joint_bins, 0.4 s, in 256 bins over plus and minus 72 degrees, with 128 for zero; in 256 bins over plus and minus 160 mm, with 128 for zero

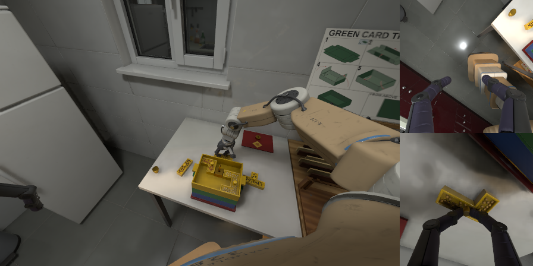R joints 81 32 -124 64 -43 0 49, 488 -372 838, 19 -4 -98, 19 98 0, 9, tips 0 -13 145, 0 13 146. L joints 130 38 -107 116 -84 31 -104, 341 264 1166, 0 0 -100, 0 -100 0, 59, tips 0 38 146, 0 -38 146. Torso joints 604. Base. Head -26 43. Camera 92 -37 1479, 66 -32 -68, -44 -90 0

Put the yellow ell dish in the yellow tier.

143 136 132 146 114 127 130 0 128 128 128 128 128 128 128 128 128 128 128 128 128 121 128 128 128 128 128 128 128 128 128 128 128 128
